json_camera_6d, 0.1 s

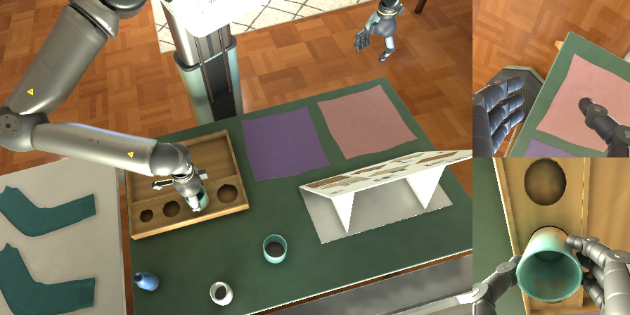R -126 116 935, 9 49 87, -26 -83 49, 60, tips 0 -41 145, 23 27 147, 0 36 147, -23 29 147. L 476 -371 1057, 10 50 86, 57 68 -46, 68, tips 0 44 145, 23 -42 146, 0 -42 146, -23 -42 146. Base. Camera 933, -9 -49 -87
{"right": {"position": [-0.126, 0.116, 0.935], "rotation": [-0.962, 0.268, -0.053, -0.259, -0.832, 0.491], "gripper": 0.060, "thumb": [0.000, -0.041, 0.145], "index": [0.023, 0.027, 0.147], "middle": [0.000, 0.036, 0.147], "ring": [-0.023, 0.029, 0.147]}, "left": {"position": [0.476, -0.371, 1.057], "rotation": [0.814, -0.539, 0.216, 0.572, 0.680, -0.459], "gripper": 0.068, "thumb": [0.000, 0.044, 0.145], "index": [0.023, -0.042, 0.146], "middle": [0.000, -0.042, 0.146], "ring": [-0.023, -0.042, 0.146]}, "base": [0.000, 0.000, 0.000]}

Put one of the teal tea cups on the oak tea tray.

{"right": {"position": [-0.126, 0.121, 0.944], "rotation": [-0.962, 0.268, -0.053, -0.259, -0.832, 0.491], "gripper": 0.045, "thumb": [0.000, -0.024, 0.142], "index": [0.023, 0.017, 0.145], "middle": [0.000, 0.027, 0.146], "ring": [-0.023, 0.018, 0.144]}, "left": {"position": [0.476, -0.371, 1.058], "rotation": [0.814, -0.539, 0.216, 0.572, 0.680, -0.459], "gripper": 0.068, "thumb": [0.000, 0.044, 0.145], "index": [0.023, -0.042, 0.147], "middle": [0.000, -0.042, 0.147], "ring": [-0.023, -0.042, 0.147]}, "base": [0.000, 0.000, 0.000]}
